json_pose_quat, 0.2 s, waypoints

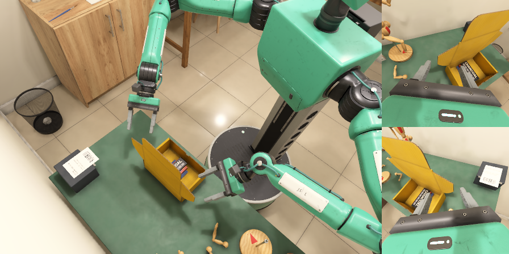R 675 -112 197, 49 65 -59, 80 -60 1, 74. L 572 199 197, 78 -23 -59, -28 -96 0, 74. Base. Camera 810 404 1034, -31 -44 -84, -87 48 7
{"right": {"position": [0.675, -0.112, 0.197], "rotation": [0.201, -0.795, -0.400, -0.408], "gripper": 0.074}, "left": {"position": [0.572, 0.199, 0.197], "rotation": [0.065, 0.881, -0.128, 0.450], "gripper": 0.074}, "base": [0.000, 0.000, 0.000]}

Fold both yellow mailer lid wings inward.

{"right": {"position": [0.688, -0.092, 0.181], "rotation": [0.202, -0.795, -0.400, -0.408]}, "left": {"position": [0.595, 0.190, 0.180]}}
